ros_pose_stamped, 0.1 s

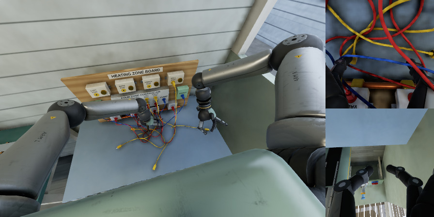R 328 -347 187, -57 -14 -81, 13 -99 8, 25, tips 0 -22 145, 23 102 129, 0 21 146, -23 103 129. L 543 -9 31, 24 -4 -97, 10 100 -1, 110, tips 0 65 145, 23 -103 129, 0 -63 147, -23 -108 124. Base. Camera 127 -19 775, 58 -14 -80, -24 -97 0
right_pose: {position: {x: 0.3281, y: -0.3468, z: 0.1867}, orientation: {x: 0.950, y: 0.049, z: -0.302, w: 0.056}}
right_gripper: {position: 0.0250}
right_thumb: {thumb_x: 0.0000, thumb_y: -0.0218, thumb_z: 0.1448}
right_index: {index_x: 0.0230, index_y: 0.1024, index_z: 0.1291}
right_middle: {middle_x: 0.0000, middle_y: 0.0209, middle_z: 0.1463}
right_ring: {ring_x: -0.0230, ring_y: 0.1026, ring_z: 0.1292}
left_pose: {position: {x: 0.5427, y: -0.0091, z: 0.0309}, orientation: {x: 0.047, y: 0.991, z: -0.013, w: 0.123}}
left_gripper: {position: 0.1100}
left_thumb: {thumb_x: 0.0000, thumb_y: 0.0645, thumb_z: 0.1446}
left_index: {index_x: 0.0230, index_y: -0.1025, index_z: 0.1288}
left_middle: {middle_x: 0.0000, middle_y: -0.0632, middle_z: 0.1465}
left_ring: {ring_x: -0.0230, ring_y: -0.1079, ring_z: 0.1237}
base: {forward: 0.0000, left: 0.0000, turn_left: 0.000}

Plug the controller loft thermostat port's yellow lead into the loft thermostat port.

right_pose: {position: {x: 0.3281, y: -0.3469, z: 0.1865}, orientation: {x: 0.950, y: 0.049, z: -0.302, w: 0.056}}
right_gripper: {position: 0.0249}
right_thumb: {thumb_x: 0.0000, thumb_y: -0.0223, thumb_z: 0.1444}
right_index: {index_x: 0.0230, index_y: 0.1021, index_z: 0.1294}
right_middle: {middle_x: 0.0000, middle_y: 0.0207, middle_z: 0.1463}
right_ring: {ring_x: -0.0230, ring_y: 0.1026, ring_z: 0.1293}
left_pose: {position: {x: 0.5374, y: -0.0093, z: 0.0258}, orientation: {x: 0.047, y: 0.992, z: -0.010, w: 0.115}}
left_gripper: {position: 0.1153}
left_thumb: {thumb_x: 0.0000, thumb_y: 0.0648, thumb_z: 0.1445}
left_index: {index_x: 0.0230, index_y: -0.1023, index_z: 0.1291}
left_middle: {middle_x: 0.0000, middle_y: -0.0683, middle_z: 0.1455}
left_ring: {ring_x: -0.0230, ring_y: -0.1109, ring_z: 0.1178}
base: {forward: 0.0001, left: 0.0001, turn_left: 0.000}
